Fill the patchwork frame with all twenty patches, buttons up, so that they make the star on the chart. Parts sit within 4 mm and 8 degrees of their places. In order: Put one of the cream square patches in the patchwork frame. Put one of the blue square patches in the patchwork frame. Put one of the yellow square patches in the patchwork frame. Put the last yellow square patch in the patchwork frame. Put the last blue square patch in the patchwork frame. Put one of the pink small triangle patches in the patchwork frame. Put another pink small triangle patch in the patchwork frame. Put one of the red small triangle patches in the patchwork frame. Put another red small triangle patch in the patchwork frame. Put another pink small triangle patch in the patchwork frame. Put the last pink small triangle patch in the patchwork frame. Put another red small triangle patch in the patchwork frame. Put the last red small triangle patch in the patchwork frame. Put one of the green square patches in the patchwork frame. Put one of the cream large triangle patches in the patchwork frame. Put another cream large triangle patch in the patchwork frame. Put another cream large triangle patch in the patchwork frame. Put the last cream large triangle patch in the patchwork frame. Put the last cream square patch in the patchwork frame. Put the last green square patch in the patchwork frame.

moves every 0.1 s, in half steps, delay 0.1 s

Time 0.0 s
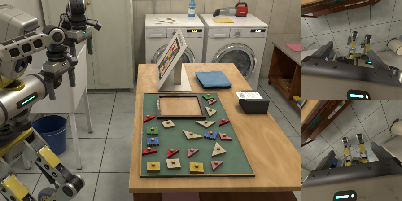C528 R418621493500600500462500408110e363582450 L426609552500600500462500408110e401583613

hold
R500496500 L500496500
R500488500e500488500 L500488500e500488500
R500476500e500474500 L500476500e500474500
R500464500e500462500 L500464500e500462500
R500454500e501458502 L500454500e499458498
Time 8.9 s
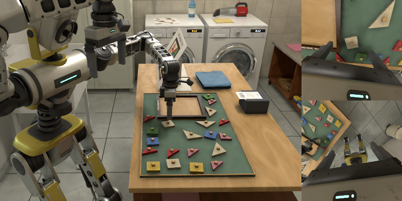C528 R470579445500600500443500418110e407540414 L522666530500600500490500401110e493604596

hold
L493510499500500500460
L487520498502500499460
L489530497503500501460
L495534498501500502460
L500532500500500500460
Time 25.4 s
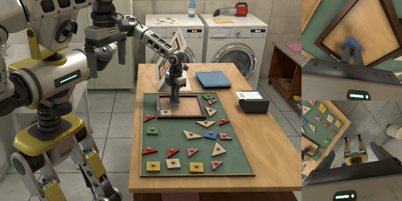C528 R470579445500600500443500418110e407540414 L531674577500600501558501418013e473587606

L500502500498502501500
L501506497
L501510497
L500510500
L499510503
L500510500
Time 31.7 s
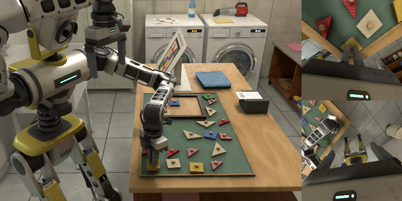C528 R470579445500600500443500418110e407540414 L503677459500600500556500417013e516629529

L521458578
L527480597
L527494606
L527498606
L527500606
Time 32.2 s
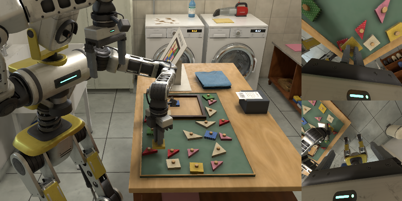C528 R470579445500600500443500418110e407540414 L508668479500600500556500417013e517624550

L528500608
L527502606
L527500606
L527500606
L528500608
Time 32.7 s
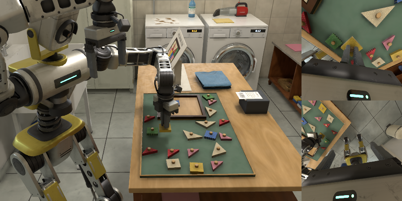C528 R470579445500600500443500418110e407540414 L516668508500600500556500417013e508615579

L528500608
L529500605500502500500
L527500606
L527500606
L527500606
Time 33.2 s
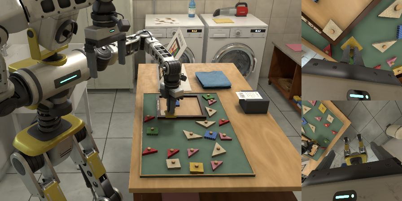C528 R470579445500600500443500418110e407540414 L524668536500600500555500417013e490601599

L528500603
L524506592e460476518
L519514574
L512520546502500499500
L505524522
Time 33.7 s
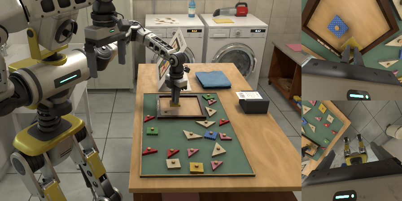C528 R470579445500600500443500418110e407540414 L531669561500600500555500417013e478592605

L501520506
L501514502
hold
L500504500
hold
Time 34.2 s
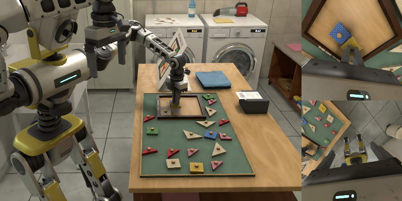C528 R470579445500600500443500418110e407540414 L532673564500600501556501417013e478593605

hold
hold
L499502498
L501504497
L499508498
L500510500
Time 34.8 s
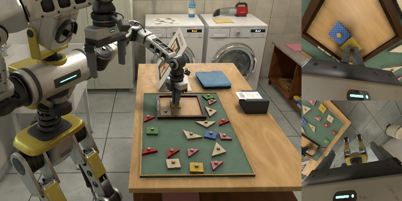C528 R470579445500600500443500418110e407540414 L532674564500600501556500417013e479593605

L498512501
L498512501
L498510501
L499510503
L499508503
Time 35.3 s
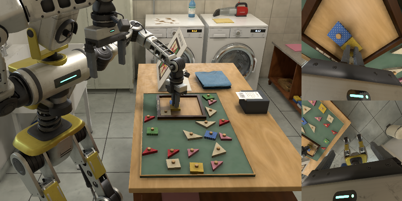C528 R470579445500600500443500418110e407540414 L531677564500600501556500417013e479593605

L500504500
hold
hold
hold
L500500500500500500513
hold
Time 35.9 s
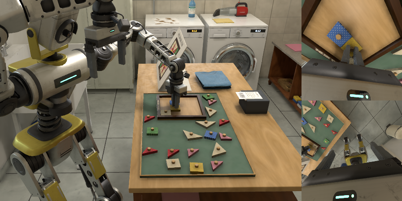C528 R470579445500600500443500418110e407540414 L531678564500600501556501417013e480593605

hold
hold
L499492498
L501476497
L503466477
L506464449
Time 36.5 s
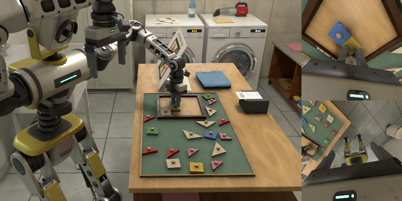C528 R470579445500600500443500418110e407540414 L531675564500600501556501417026e479593605

L511472421
L513486404
L512498395
L512502395
L514500394
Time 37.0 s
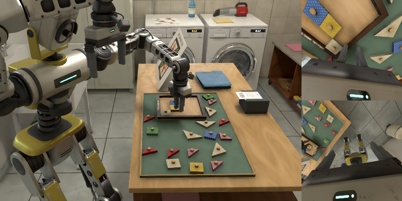C528 R470579445500600500443500418110e407540414 L534670540500600501555501417026e490601599

L514500394
L512500395
L512500395
L512502395e553532415
L514502394
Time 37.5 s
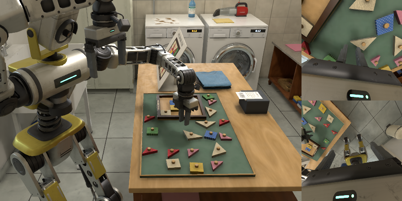C528 R470579445500600500443500418110e407540414 L537670512500600501556501417026e507615580

L514500394
L512500395
L512500395
L512500395499498498500
L512500395
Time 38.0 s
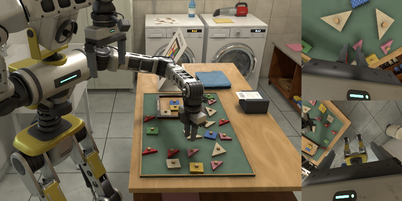C528 R470579445500600500443500418110e407540414 L540671484500600501556501417026e517621554

L513502396
L511506405
L510508419
L509514442
L505520468
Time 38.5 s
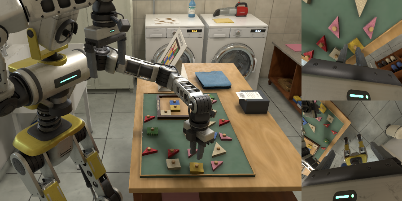C528 R470579444500600500443500418110e407540414 L542672459500600501556501417026e518622528

L502520487
L501514497
hold
hold
hold
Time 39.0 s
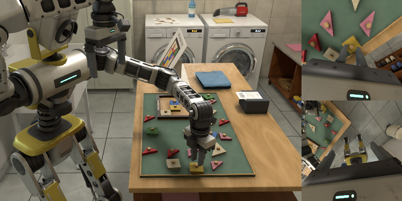C528 R470579445500600500443500418110e407540414 L543675456500600501556500417026e517623524

L500516500
L499530498
L497526499
L499512498
L500504500
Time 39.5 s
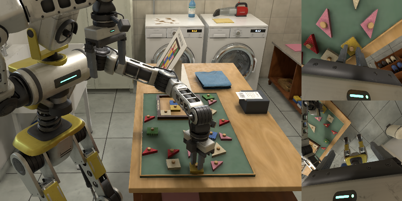C528 R470579445500600500443500418110e407540414 L542680456500600500556500417026e517624523

L500502500
L501502502500500500475
hold
L500500500
hold
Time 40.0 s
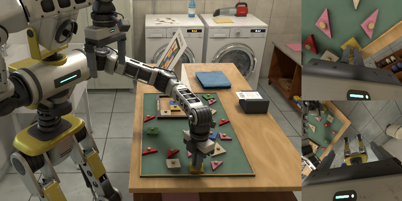C528 R470579445500600500443500418110e407540414 L543680456500600500556500417013e517625523

L500496500
L500484500
L500466504
L499448526
L500442553
L502458581501498502500
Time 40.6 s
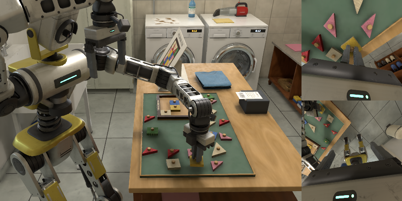C528 R470579444500600500443500418110e407540414 L542672460501600500556500417013e518622526

L501482600
L499496608501498502500
L500498610
L500500610500496500500
L500500610
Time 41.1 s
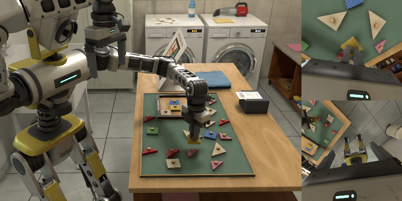C528 R470579445500600500443500418110e407540414 L543668487500600500558500418013e518620551

L500500610501498502500
L500500610501498502500
L500500607
L500500607500498500500
L501500609
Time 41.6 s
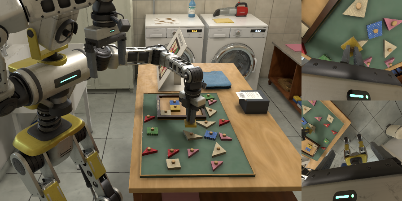C528 R470579445500600500443500418110e407540414 L543668516500600500559500420013e509615577

L500500610501498502500
L500500610501498502500
L500500610500498500500
L500498610500498500500
L499498608500496500500
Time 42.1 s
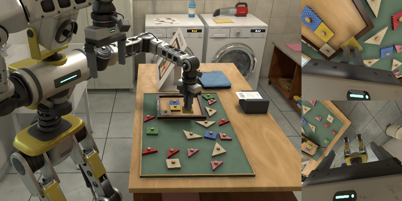C528 R470579445500600500443500418110e407540414 L544668546500600500561500421013e495605595

L500500607
L499502606
L502508593503498501500
L501514575
L501520547
